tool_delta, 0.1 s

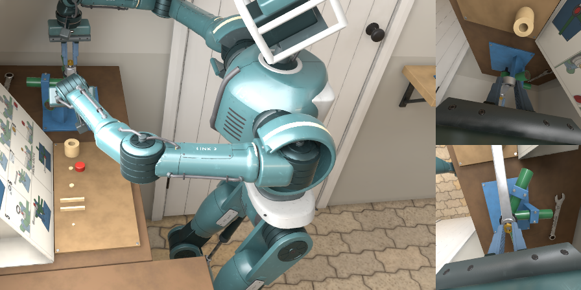R -296 869 1327, 0 100 0, -95 0 -32, 16. L -257 893 1159, -16 70 69, -97 1 -24, 27. Base. Camera 1040, 10 64 76, 99 -16 0

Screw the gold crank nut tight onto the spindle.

R500499501501500560484 L500500500500500500497 B500500500
